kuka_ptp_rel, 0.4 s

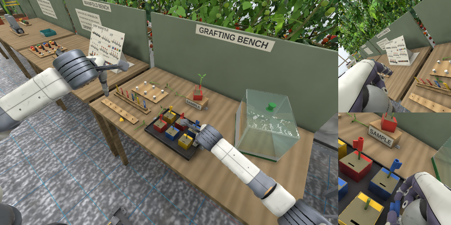R joints 38 14 -59 89 7 -76 80, 589 1 42, 7 24 -97, 96 -28 0, 10, tips 18 28 107, 18 62 108, 6 43 67, -10 41 60, -21 41 54. L joints 46 65 -33 127 27 -93 66, 549 375 343, 35 18 -92, -81 -43 -40, 72, tips 15 13 123, 15 -105 123, 6 -43 74, -10 -40 66, -22 -39 59. Torso joints 771. Base. Head 15 45. Camera 129 21 666, 68 18 -71, 26 -97 0

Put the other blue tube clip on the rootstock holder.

R: PTP_REL {A1 1.70, A2 9.92, A3 -1.36, A4 6.69, A5 15.09, A6 11.33, A7 -16.45}
R: GRIP(7.2)
L: PTP_REL {A1 0.17, A2 -0.09, A3 0.01, A4 0.02, A5 0.06, A6 -0.18, A7 -0.09}
L: GRIP(72.2)
